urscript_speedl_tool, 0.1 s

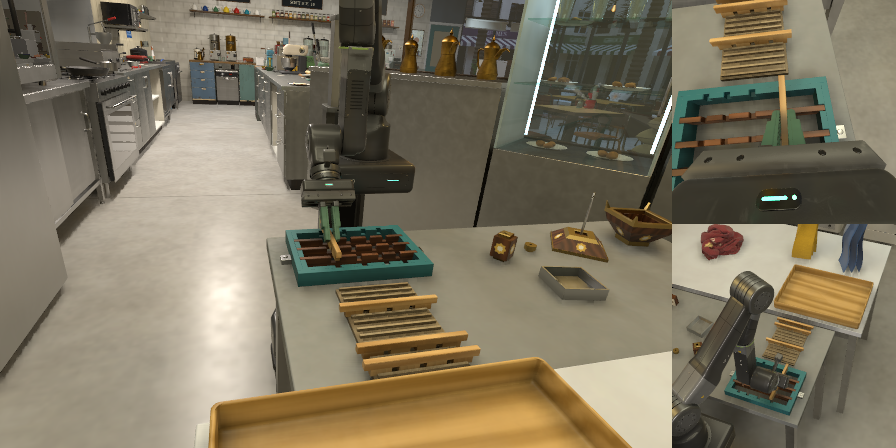R 11 349 753, 14 75 -64, -98 0 -22, 9. Base. Camera 396, 2 39 92, 100 -6 0

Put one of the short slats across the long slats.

speedl(in_tool([-0.006, -0.001, 0.005, 0.00, 0.00, 0.00]), a=5)
rq_move(255)
set_base([0.000, 0.000, 0.00])
